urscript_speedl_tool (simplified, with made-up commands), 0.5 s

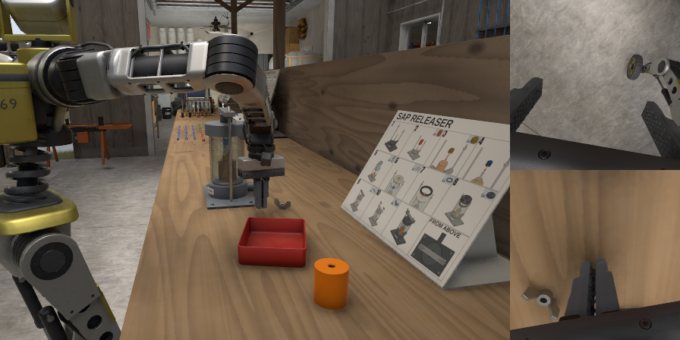R 14 305 918, 0 100 -1, -94 -1 -35, 4. L -789 90 1382, 0 100 0, 70 0 -71, 110. Base. Camera 342, 0 23 97, 100 1 0

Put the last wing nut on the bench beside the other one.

right: speedl(in_tool([0.000, 0.000, 0.040, 0.00, 0.00, 0.00]), a=5)
right: rq_move(255)
left: speedl(in_tool([0.000, 0.000, 0.000, 0.00, 0.00, 0.00]), a=5)
left: rq_move(0)
set_base([0.000, 0.000, 0.000])
